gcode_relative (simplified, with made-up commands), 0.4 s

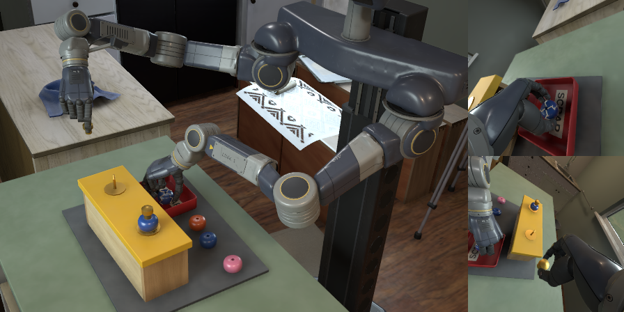R 556 -371 248, 0 0 -100, 49 87 0, 10, tips 15 30 124, 15 65 125, 7 45 63, -10 42 56, -22 42 51. L 417 -257 38, 0 0 -100, -51 86 0, 43, tips 15 -16 125, 24 -73 126, 6 -74 126, -10 -43 56, -22 -42 51. Base. Camera 1108 769 957, -56 -62 -54, -75 66 3

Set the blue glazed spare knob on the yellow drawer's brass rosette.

T1 G91 G1 X-0.1 Y-0.3 Z-0.1 A0.0 B0.0 C0.0 S0.0
T1 M100 (index) -0.1 -1.3 -0.1
T1 M100 (ring) 0.1 0.8 -0.9
T2 G91 G1 X1.0 Y16.9 Z38.6 A0.0 B0.1 C1.5 S61.1
T2 M100 (thumb) 0.0 4.7 0.0
T2 M100 (index) 0.1 -9.4 0.0
T2 M100 (middle) 0.0 -9.4 0.0
T2 M100 (ring) 0.2 4.2 6.2
T2 M100 (little) 0.5 3.2 5.2
